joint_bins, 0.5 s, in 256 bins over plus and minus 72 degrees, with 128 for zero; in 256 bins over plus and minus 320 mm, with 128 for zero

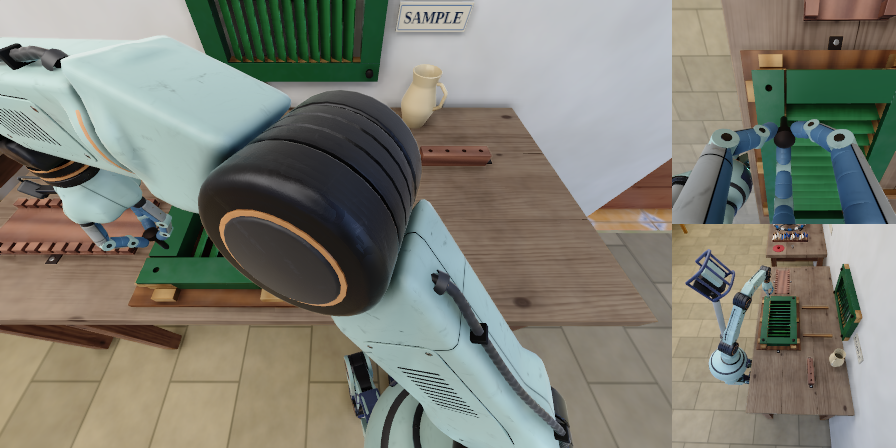R joints -56 31 60 -9 83 98, 335 473 144, 0 0 -100, 75 -66 0, 18, tips 0 -16 146, 15 9 146, -15 8 146. Torso joints 194. Base. Head -11 56. Camera 46 197 517, 55 -11 -83, -19 -98 0

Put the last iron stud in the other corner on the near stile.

123 137 119 127 129 133 6 128 128 128 128 128 128 128 128 128 128 128 128 128 128 128
